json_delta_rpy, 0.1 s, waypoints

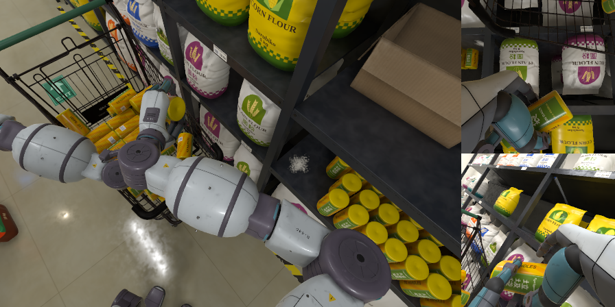R 663 131 1107, 58 23 -78, 74 25 62, 79, tips 22 8 153, 30 108 154, 6 108 155. L 692 163 1057, 83 17 54, -54 52 67, 51, tips 21 -21 153, 29 -92 155, 6 -93 154. Base. Camera 349 -226 1675, 42 19 -89, 44 -90 2

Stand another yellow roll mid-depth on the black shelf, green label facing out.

{"right": {"position": {"x": 13.6, "y": 5.9, "z": -20.0}, "rotation": {"roll": 1.1, "pitch": 0.3, "yaw": -0.9}, "thumb": {"thumb_x": 0.0, "thumb_y": 0.4, "thumb_z": 0.0}, "index": {"index_x": 0.0, "index_y": 1.2, "index_z": -0.9}, "middle": {"middle_x": 0.0, "middle_y": 0.7, "middle_z": 0.0}}, "left": {"position": {"x": 0.3, "y": 0.6, "z": 0.6}, "rotation": {"roll": 0.0, "pitch": 0.3, "yaw": 0.3}, "grip": 0.31, "thumb": {"thumb_x": 0.9, "thumb_y": -22.0, "thumb_z": -3.9}, "index": {"index_x": -0.2, "index_y": 15.6, "index_z": -2.9}, "middle": {"middle_x": 0.2, "middle_y": 8.1, "middle_z": -1.9}}, "base": {"forward": -0.1, "left": -0.2, "turn_left": 0.0}}
